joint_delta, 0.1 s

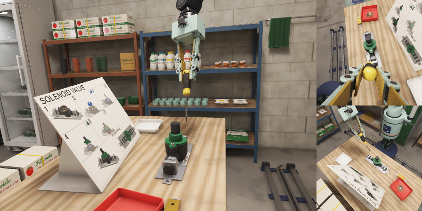R joints 11 27 117 38 52 -108, 657 44 258, -3 51 -86, 93 -31 -21, 32. Torso joints 162. Camera 520 949 362, 27 -93 -23, -96 -27 -6

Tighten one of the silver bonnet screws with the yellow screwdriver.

R448479492443476381469
